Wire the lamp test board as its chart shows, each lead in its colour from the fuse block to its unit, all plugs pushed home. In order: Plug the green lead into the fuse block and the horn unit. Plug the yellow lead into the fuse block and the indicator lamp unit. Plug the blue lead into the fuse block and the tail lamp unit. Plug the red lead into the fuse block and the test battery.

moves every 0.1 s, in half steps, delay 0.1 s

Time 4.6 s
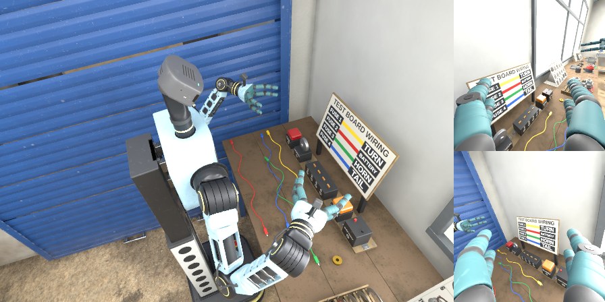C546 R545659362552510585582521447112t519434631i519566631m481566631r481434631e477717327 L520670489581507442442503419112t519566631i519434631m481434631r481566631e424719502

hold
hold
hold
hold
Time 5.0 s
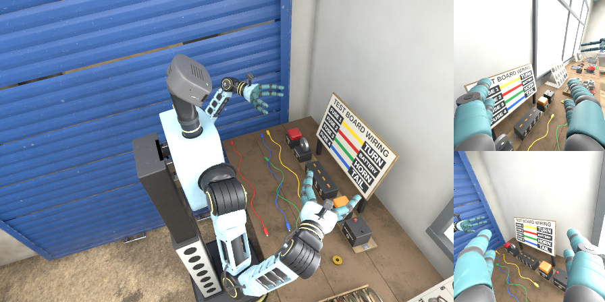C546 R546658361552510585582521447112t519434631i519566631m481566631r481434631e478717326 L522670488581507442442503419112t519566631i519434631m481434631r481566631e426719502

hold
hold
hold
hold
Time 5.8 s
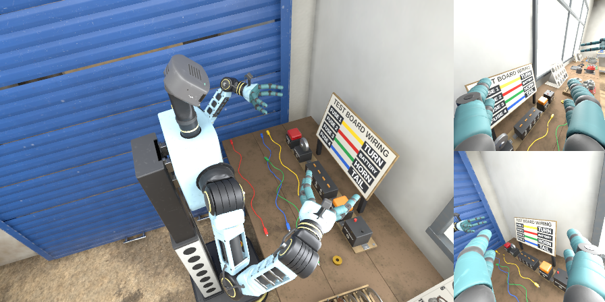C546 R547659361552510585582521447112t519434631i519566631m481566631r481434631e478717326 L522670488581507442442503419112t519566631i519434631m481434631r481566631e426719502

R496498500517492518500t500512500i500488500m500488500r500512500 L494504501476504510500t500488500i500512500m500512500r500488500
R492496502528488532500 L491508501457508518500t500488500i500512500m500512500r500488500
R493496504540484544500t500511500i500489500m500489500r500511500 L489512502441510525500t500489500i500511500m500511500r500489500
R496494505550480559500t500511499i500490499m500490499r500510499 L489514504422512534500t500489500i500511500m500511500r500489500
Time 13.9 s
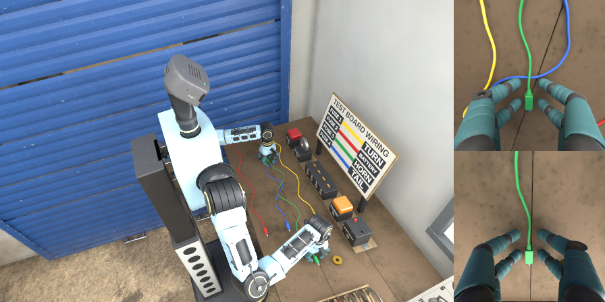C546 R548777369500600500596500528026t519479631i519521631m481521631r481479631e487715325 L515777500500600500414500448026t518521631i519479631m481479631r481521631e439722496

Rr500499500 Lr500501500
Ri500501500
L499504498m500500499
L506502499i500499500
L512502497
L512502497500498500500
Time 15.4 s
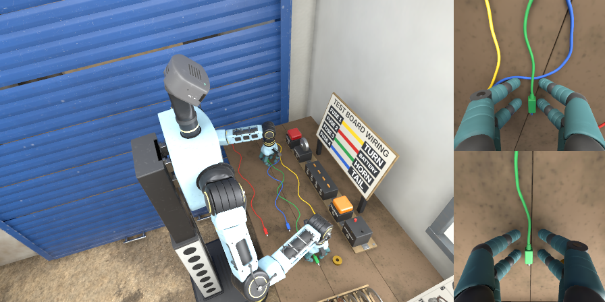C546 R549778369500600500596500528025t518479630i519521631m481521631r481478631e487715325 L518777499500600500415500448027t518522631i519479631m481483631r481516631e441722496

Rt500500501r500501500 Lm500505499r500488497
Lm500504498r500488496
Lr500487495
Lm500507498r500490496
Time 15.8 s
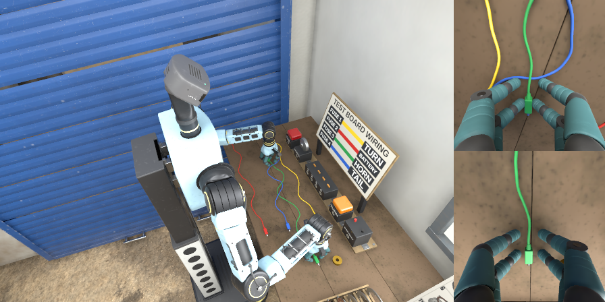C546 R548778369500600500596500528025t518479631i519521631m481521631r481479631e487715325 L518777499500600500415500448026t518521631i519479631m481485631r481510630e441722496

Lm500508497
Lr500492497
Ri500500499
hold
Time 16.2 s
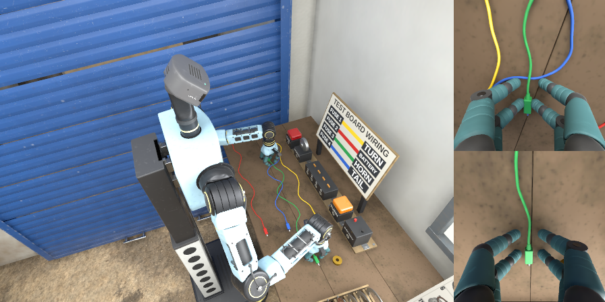C546 R548778369500600500596500528025t518479631i519521631m481521631r481479631e487715325 L518777499500600500415500448026t518521631i519479631m481485631r481510630e441722496

Ri500501500m500499500
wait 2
Rt500505500i500496500m500495500r500505500
Rm500495500
Rt500505500i500495500m500495500r500505500
Rt500505500i500496500m500495500r500505500
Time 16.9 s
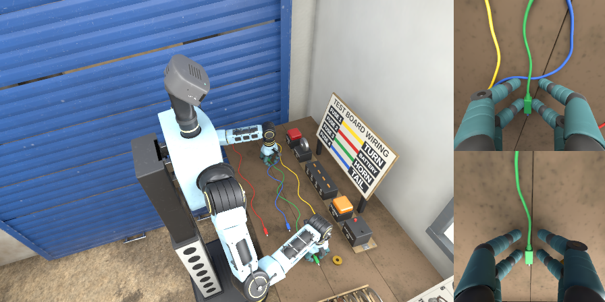C546 R548778369500600500596500528019t518483631i519518631m481517631r481483631e487715325 L518777499500600500415500448026t518521631i519479631m481485631r481510630e441722496

Rt500505500i500496500m500495500r500505500
Rt500505500i500496500m500495500r500505500
Rt500506500i500496500m500495500r500505500
Rt500506500i500496500m500499500r500501500
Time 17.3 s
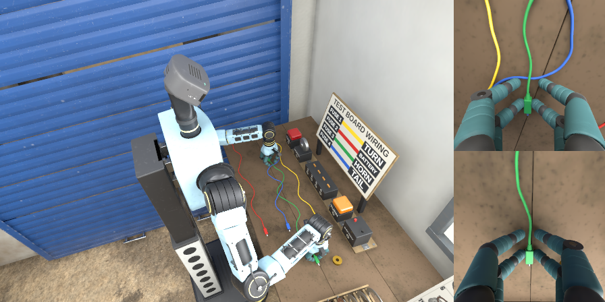C546 R548777369500600500596500528010t518488631i519514631m481513631r481486631e487715325 L518777499500600500415500448026t518521631i519479631m481485631r481510630e441722496

Rt500506499i500496500
Rt500505499i500496500m500500499r500500499
Rt500505500i500496500
Rt500505500i500501500
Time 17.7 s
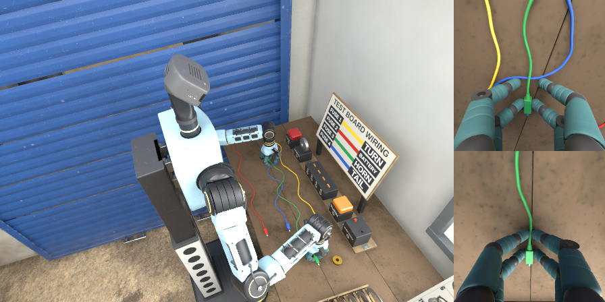C546 R548777369500600500596500528001t518493631i519510631m481513631r481486631e487715325 L518777499500600500415500448026t518521631i519479631m481485631r481510630e441722496

Rt500505500
Rt500505498i500492497m500493498r500507498
Rt500514492i500476489m500478490r500522490
Rt500522486i500464478m500466480r500533480
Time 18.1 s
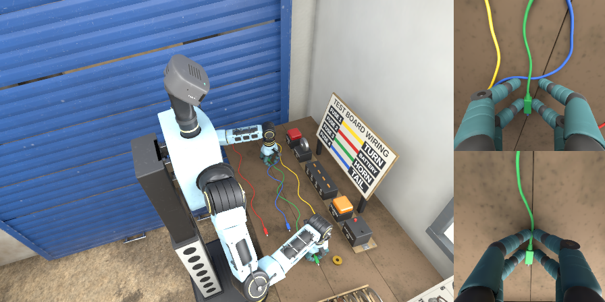C546 R548777369500600500596500528000t518496632i519512631m481513631r481487631e487715325 L518777499500600500415500448026t518521631i519479631m481485631r481510630e441722496

R500496500t500525483i500462473m500463475r500536476 L497496502
R498486501 L495484503
R493472508 L489472513
R484462521 L479462531
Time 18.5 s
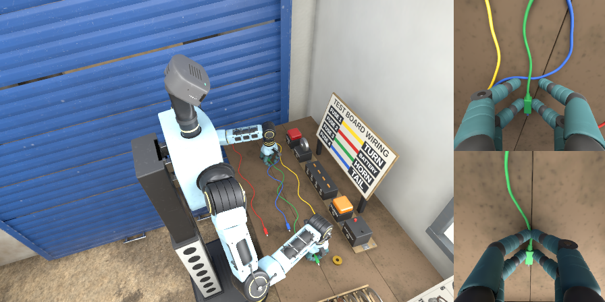C546 R549777369500600500596500528000t519496631i519509631m481511631r481489630e487715324 L517776499500600500415500448026t519521631i519479631m481485631r481510630e440722496

R476466535 L471474545
R469478546 L467498551
R472492547 L472520547
R478502538i500464474 L481532532
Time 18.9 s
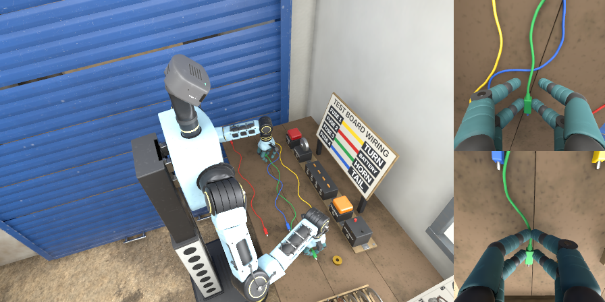C546 R545772375500600500596500528000t519496631i519509631m481511631r481489630e486716326 L513773506500600500415500448026t519521631i519479631m481485631r481510630e436721499

R485506525 L488528516
hold
R494502506
L497502499
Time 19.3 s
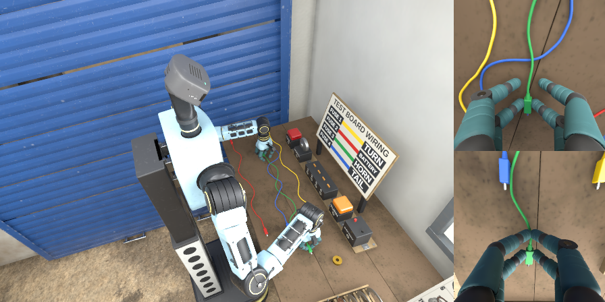C546 R543773378500600500596500528000t519496631i519509631m481511631r481489630e486717327 L512777509500600500415500448026t519521631i519479631m481485631r481510630e435721500

hold
hold
hold
Lt500495500i500505500m500499500r500502501
hold
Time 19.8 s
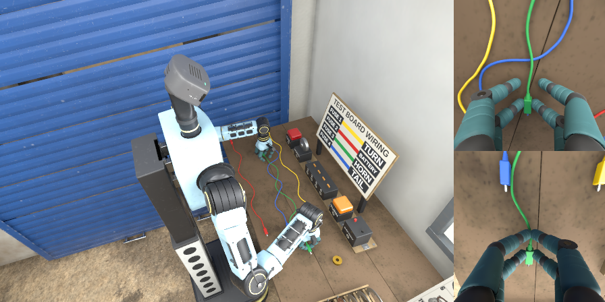C546 R543773379500600500596500528000t519496631i519509631m481511631r481489630e486717327 L511777509500600500415500448025t519521631i519479631m481485631r481510630e435721500

Lr500502501
Lt500495500i500505500
Lt500495500i500505500
Lt500495500i500505500
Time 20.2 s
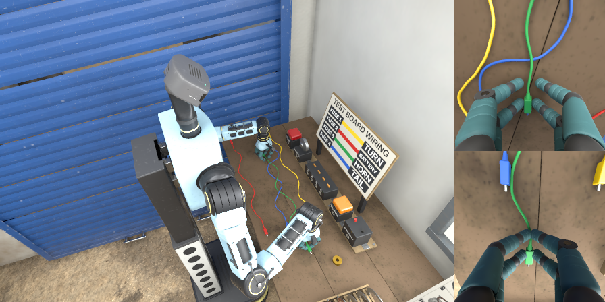C546 R543773379500600500596500528000t519496631i519509631m481511631r481489630e486717327 L511777509500600500415500448014t519515631i519485631m481484631r481512631e435721500

Lt500495500i500505500
Lt500495500i500505500
Lt500495500i500505500
Lt500495500i500505500
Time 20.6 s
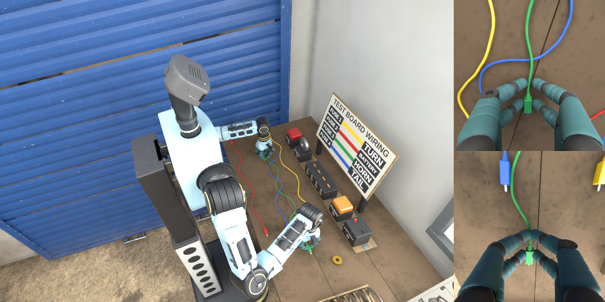C546 R543773379500600500596500528000t519496631i519509631m481511631r481489630e486717327 L511777509500600500415500448003t519510631i519490631m481484631r481512631e435721500

Lt500494500i500505500
Lt500494500i500506500
Lt500493499i500507499
Lt500492496i500510495m500508498r500492497
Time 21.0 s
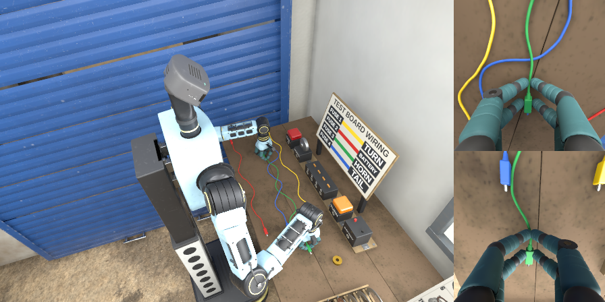C546 R542773379500600500596500528000t519496631i519509631m481511631r481489630e486717328 L511777509500600500415500448001t519508633i519491633m481484631r481512631e435721500

Lt500482490i500525485m500523490r500477489
Lt500473483i500537473m500535480r500465478
R498492501500498500500 L500496500502502499500t500471481i500539470m500536476r500464474
R497480499500496500500 L499480498502506499500r500464475
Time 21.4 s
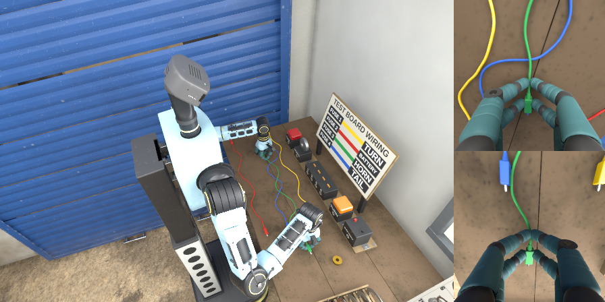C546 R543773379500600500596500528000t519496631i519509631m481511631r481489630e486717327 L511777509500600500415500448000t519507632i519493632m481487630r481509630e435721500

R494460501500490500500 L495456496502514496500m500535477r500465475
R489438504499480498500 L489432493503524494500t500473483i500538471
R478424513501466497500 L481416488506538487500
R464414526501450495500 L475410480511554482500
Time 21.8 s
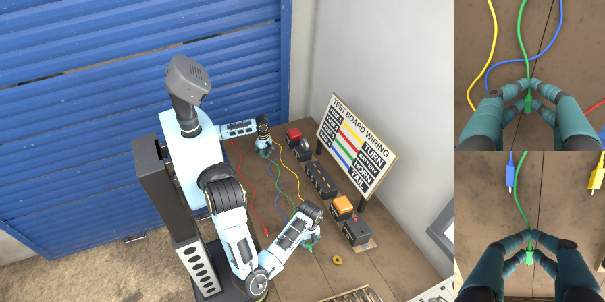C546 R542766379501600500594499534000t519496631i519508631m481511631r481489630e487715325 L511770508503600501411503455000t519506631i519493632m481487630r481509630e432719502

R453418539500436493500 L470416476516566477500
R447430552499426491500 L467426471521572472500
R449446564499420487500 L468440470522576471500
R461462576499420482500 L475450468523578473500
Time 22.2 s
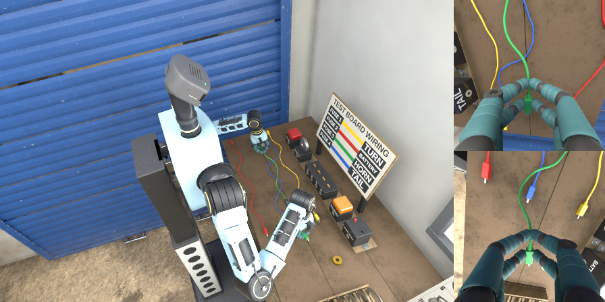C546 R535754386505600501577495564000t519497631i519507630m481511631r481489630e490713323 L507757505517598507402518489000t519506631i519493632m481487630r481509630e420715508

R475474589499422475500 L489460469525580476500
R492484597498424469500 L503468470526582478500
R506492605496428465500 L519478473526584480500
R517500613493430460500 L534486475522584482500
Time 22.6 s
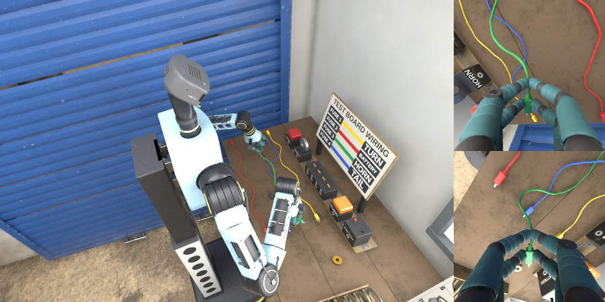C546 R532750400518598505542488590000t519497631i519507630m481511631r481489630e497714328 L506751500534593510411529534000t519506631i519493632m481487630r481509630e414707515

R527508621491432461500 L547496477521586485500
R532518630488432463500 L560506479519586489500
R534532630484436477500 L567520480517586497500
R532548627482442497500 L570536480514582508500
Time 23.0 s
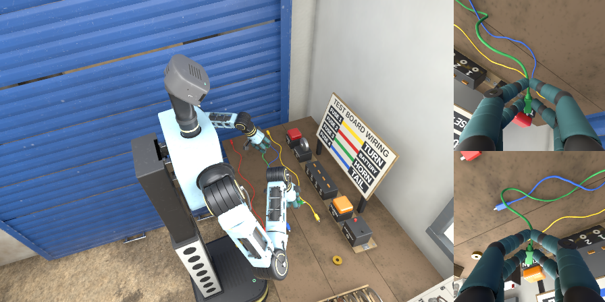C546 R536751419535593509504489599000t519497631i519507630m481511631r481489630e506716343 L514751496544590502439528574000t519506631i519493631m481487630r481509630e419704520

R533562613481452518500 L569554483509572523500
R537568594482464536500 L566570487501558537500
R542566573484474544500 L567572491496542544500
R547558553488484544500i500466475 L568566497491530544500
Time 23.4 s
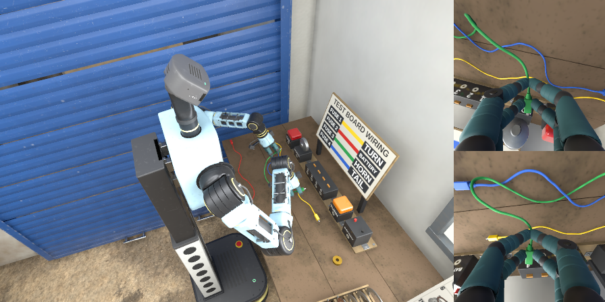C546 R542761437524597505479500598000t519497631i519507630m481511631r481489630e512715361 L525760494530595491468519593000t519506631i519493632m481487630r481509630e437708519

R549546536493490536500 L564552499492520537500
R544534523497496527500 L555536503493512527500
R530522512498498517500 L538520501497506518500
R517510506501500509500 L520508502
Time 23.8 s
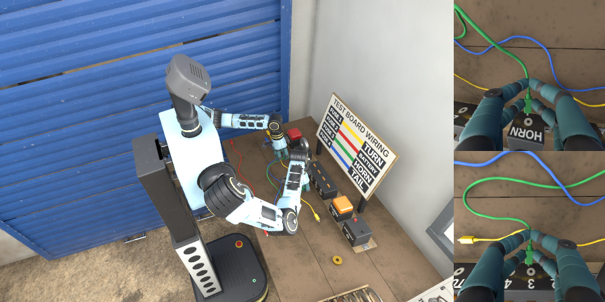C546 R549769443505600501473501596000t519497631i519507630m481511631r481489630e516712372 L534769495509598484475518595000t519506631i519493632m481487630r481509630e454709513

L507502500
hold
hold
hold
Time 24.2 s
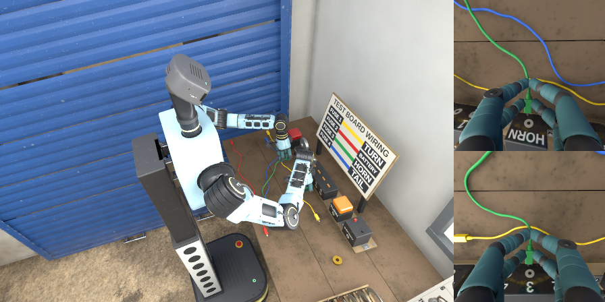C546 R550770443502600501473500596000t519497631i519507630m481511631r481489630e517711373 L536770495506599484475517595000t519505631i519493631m481487630r481509630e457708512

hold
hold
R496498498
R495498496 L498498497
hold
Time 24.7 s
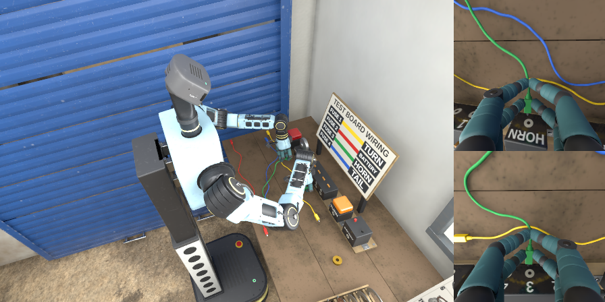C546 R550770443502600501473500596000t519497631i519507630m481511631r481489630e516711373 L536770495506599484475517595000t519505631i519493631m481487630r481509630e457709512

hold
hold
hold
R507500500500496500500 L508498502498498501500
R515500503499492498500 L516498504499494503500
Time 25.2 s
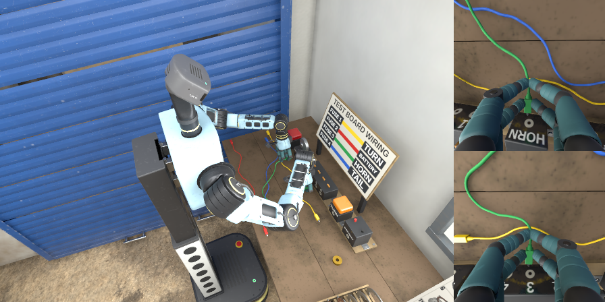C546 R550770443502600501473500596000t518497631i519507630m481511631r481489630e517711373 L536770495506598484474517595000t519505631i519493631m481487630r481509630e457709512

R522500506499490498500 L522498506499494503500
R525500506499492498500 L524500505
R522500506500494500500 L522500506
R520500502 L519500505500498500500
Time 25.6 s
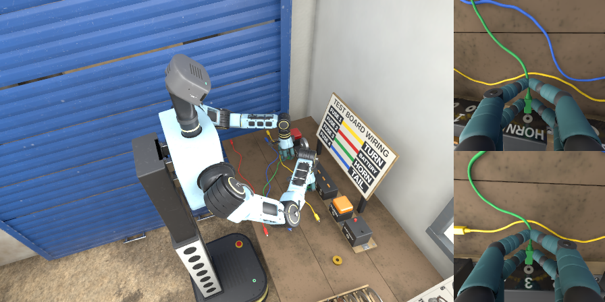C546 R554770444503600500469500595000t518497631i519507630m481511631r481489630e518709376 L540770496505598483472517594000t519505631i519493632m481487630r481509630e461708510

R517498502 L518498503
R518498503 L518498503
R516498504 L518498503
R519498505 L521498504
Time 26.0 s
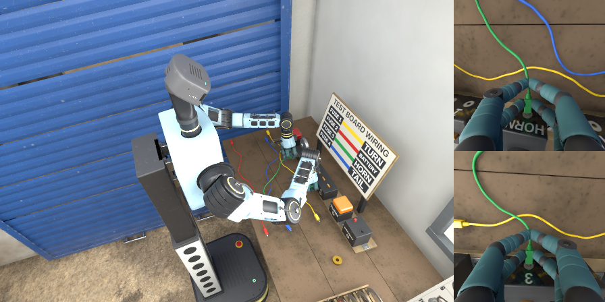C546 R556770445502600500468500595000t518497630i519507630m481511631r481489630e519708378 L542770497505598483471517594000t519505631i519493632m481487630r481509630e464707509

R524498505 L522498506
R525500504 L524498505
R525500504 L524500505
R524500505 L524500505
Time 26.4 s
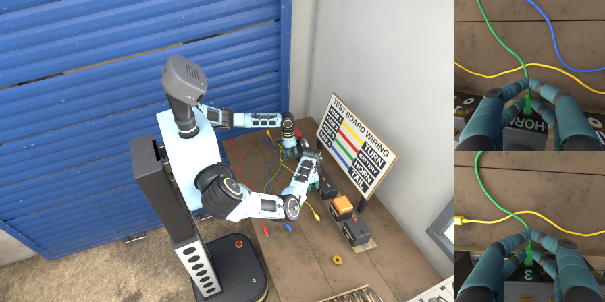C546 R558770445502600500468500595000t518497630i519507630m481511631r481489630e520706380 L544770497504598483471517594000t519505631i519493632m481487630r481509630e467706508

hold
hold
R511500503 L511500503
R504500500 L504500500
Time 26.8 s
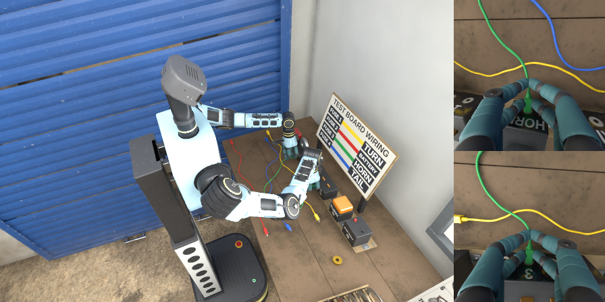C546 R558770445502600500468500595000t518497630i519507630m481511631r481489630e520706380 L544770497504598483471517594000t519505631i519493631m481487630r481509630e467706508

R496500498 L497500499
R491498496 L492498498
L491498496
hold
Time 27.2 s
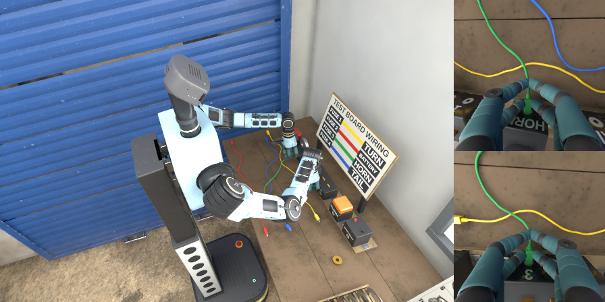C546 R558770445502600501468500595000t518497630i519507630m481511631r481489630e519707378 L544770497505598483471517594000t519505631i519493631m481487630r481509630e465706509

R494498497 L494498497
hold
hold
Rt500520487i500470479m500468479r500532479 Lt500478485i500534475m500532480r500468478
Rt500505495i500485491m500483491r500517491 Lt500492494i500517489m500518491r500483491
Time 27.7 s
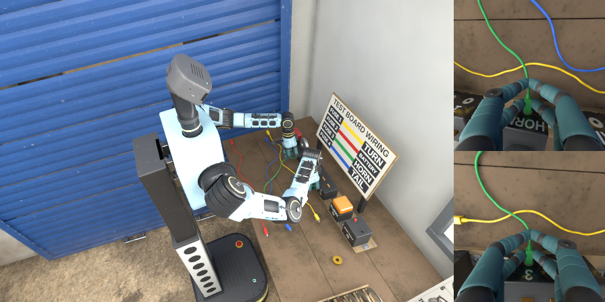C546 R558770445502600501468500595000t518497630i519507630m481511631r481489630e519708378 L544770497505598483471517594000t519505631i519493631m481487630r481509630e464707509

Rt500488500i500506500m500502499r500498499 Lt500509499i500495498m500499499r500504499
Rt500482501i500514501m500510500r500490500 Lt500515501i500486500m500492501r500511501
Ri500518502m500511500r500489500 Lt499516501i500483501m500491501r500512501
Ri500516502m500510501r500490501 Li500485501m500491501r500511501
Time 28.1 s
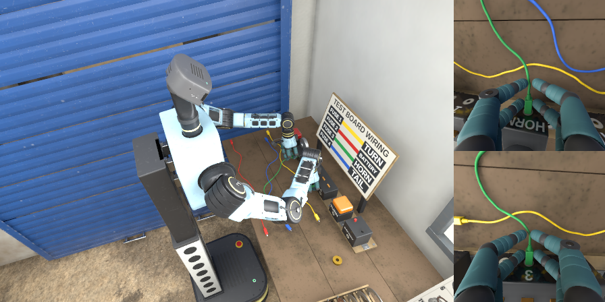C546 R557770445503600501468500595018t518482631i519516630m481518631r481482630e519708377 L543770497505598483471517594018t519518631i519484631m481482631r481517631e464707509

Ri500506501m500504501r500496501 Lt500504500i500494500m500496500r500505500
Ri500501500 Li500499500m500499500r500501500
R496492498i500498500m500499500r500501500 L497492499t500499500i500502500m500501500
R491478496 L491476501t500499500
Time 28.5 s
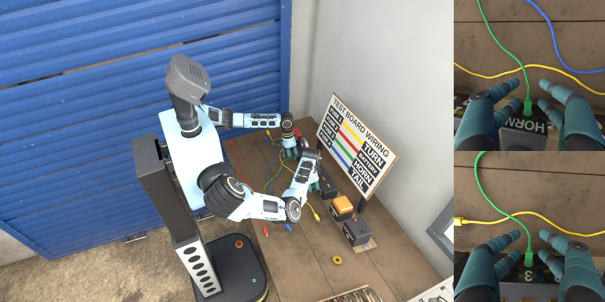C546 R557770445502600501468500595027t518479631i519522631m481522631r481478631e519708378 L543770497505598483471517594028t519522631i519478631m481478631r481522631e464707509

R480458493r500501500 L475456501m500501500
R464440491 L458436499
R446430483502506496500m500499500 L437428502504492495500
R428426472507516489500 L419428508509478488500
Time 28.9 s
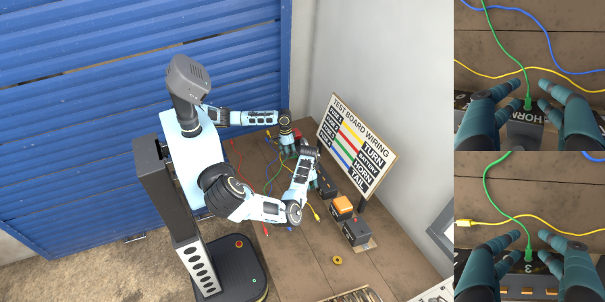C546 R553762444503600501469500595026t518479631i519521631m481522631r481479631e519709373 L538762497506599484470517594026t519521631i519479631m481479631r481521631e458706514

R424438465515532482500 L413444518515462478500
R436460461523546475500 L423466526517450469500
R455482462530558471500 L439488534517440462500e379500522
R472498463536564470500 L453502539516436456500e385500509
